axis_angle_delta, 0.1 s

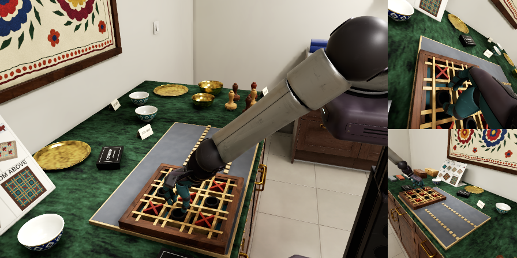R 502 274 82, 0 1 -100, 87 -49 0, 36, tips 15 22 124, 24 72 126, 6 73 126, -10 40 66, -21 39 59. Base. Camera 256 861 643, 28 -84 -46, -95 -32 -1

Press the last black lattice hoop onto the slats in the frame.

position: 0.0 0.0 4.3; gripper: 9.4; thumb: 0.0 -3.2 -0.1; index: 0.0 3.2 -0.1; middle: 0.0 3.1 0.0; ring: 0.0 0.0 0.0; little: 0.0 0.0 0.0
base: 0.0 0.0 0.0
